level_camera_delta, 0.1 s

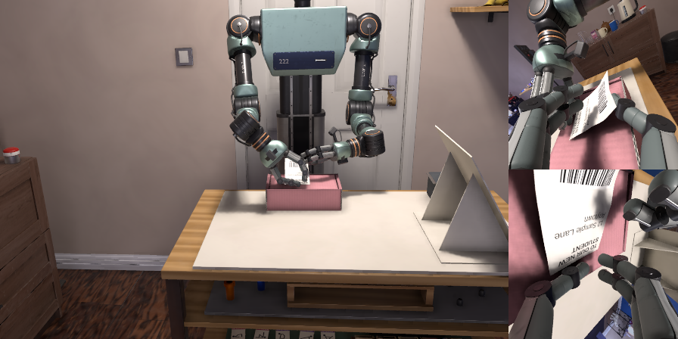R 122 490 1358, 69 71 -15, 71 -70 -5, 11, tips 0 -14 145, 12 14 146, -12 14 146. L 147 457 1448, -97 17 -17, -5 56 83, 30, tips 0 27 145, 12 -20 146, -12 -20 147. Base. Camera 592, -1 32 95, 100 3 0

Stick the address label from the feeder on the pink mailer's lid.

R500506502501500500517t500484504i500501500m500500500 L523487520500500500499t500498501i500500500m500500500 B500500500
